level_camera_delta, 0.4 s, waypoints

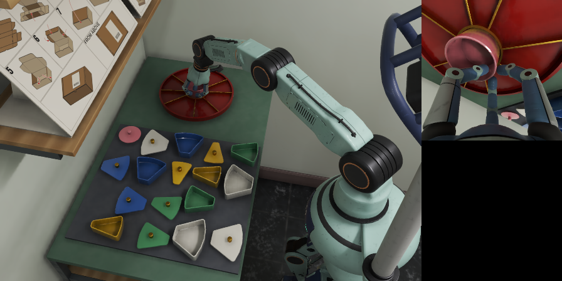R -68 1120 1200, -19 97 13, -11 11 -99, 17, tips 0 -15 144, 13 11 144, -14 10 144. Base. Camera 1177, 0 77 64, 100 0 0

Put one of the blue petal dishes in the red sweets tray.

R500489497499502500509t500494502i505500503m496500502 B500500500
